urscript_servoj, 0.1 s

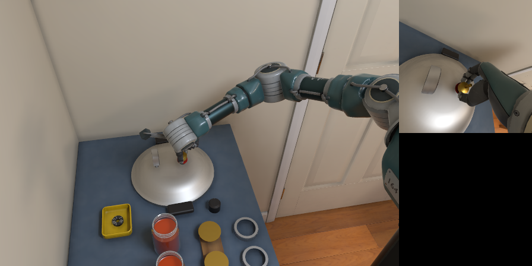R joints 50 57 -62 86 42 -107 130, 501 -427 84, 0 0 -100, -29 -96 0, 26, tips 14 24 124, 24 65 125, 6 65 125, -10 43 56, -22 42 51. Torso joints 773. Base. Camera 584 342 944, -13 -70 -70, -98 18 0
servoj([0.8749, 0.9908, -1.0810, 1.5085, 0.7310, -1.8652, 2.2737])
rq_move(187)
set_thumb([0.014, 0.024, 0.124])
set_index([0.024, 0.065, 0.125])
set_middle([0.006, 0.065, 0.125])
set_ring([-0.010, 0.043, 0.056])
set_little([-0.022, 0.042, 0.051])
set_torso([0.773])
set_base([0.000, 0.000, 0.0000])

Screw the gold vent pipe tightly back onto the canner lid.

servoj([0.8287, 1.1391, -1.1294, 1.7048, 0.6394, -1.5952, 1.9534])
rq_move(177)
set_thumb([0.014, 0.023, 0.124])
set_index([0.024, 0.068, 0.125])
set_middle([0.006, 0.067, 0.125])
set_little([-0.021, 0.041, 0.051])
set_base([0.000, 0.000, 0.0001])
